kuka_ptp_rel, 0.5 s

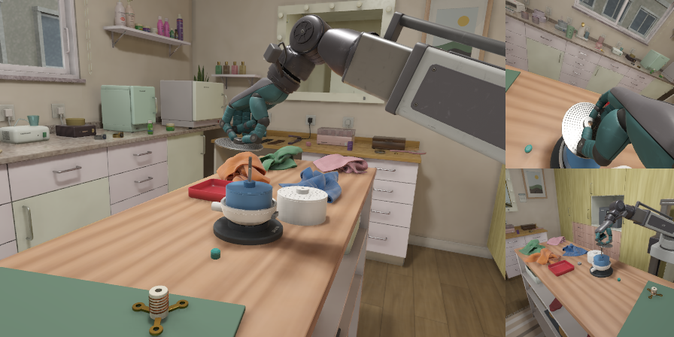R joints 21 110 67 15 -74 1, 652 -158 185, 8 24 -97, 95 -30 0, 1, tips 18 31 105, 19 62 104, 7 32 71, -8 28 65, -17 31 57. Torso joints 554. Base. Camera 368 434 284, 39 -90 -22, -92 -40 3

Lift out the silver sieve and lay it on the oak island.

PTP_REL {A1 -10.88, A2 -6.90, A3 -12.1, A4 -6.71, A5 9.00, A6 10.20}
GRIP(0.0)
